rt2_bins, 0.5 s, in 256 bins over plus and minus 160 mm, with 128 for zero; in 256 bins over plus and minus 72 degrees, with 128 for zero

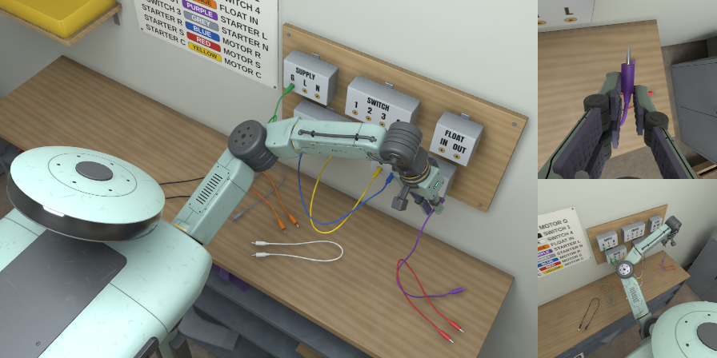R 670 -430 329, 31 -33 -89, -19 -94 28, 11. Base. Camera -202 -593 1410, 52 37 -77, 56 -83 -1

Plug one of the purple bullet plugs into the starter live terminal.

0 123 136 193 117 130 144 255 128 128 128
